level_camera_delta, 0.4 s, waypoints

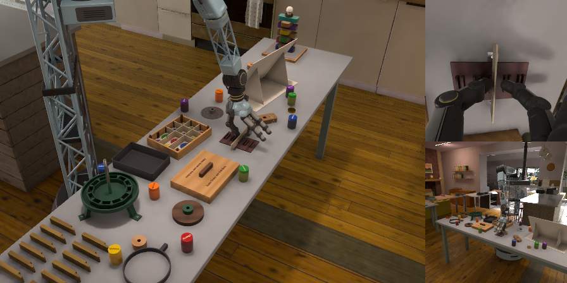R 144 1151 1636, 15 99 -9, 86 -17 -49, 16, tips 0 -20 176, 30 125 157, 0 19 178, -30 124 157. Base. Camera 1194, 1 59 81, 100 -1 0

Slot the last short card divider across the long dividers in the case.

R500500500500500500486t500508500i500500500m500492500r500500500 B500500500
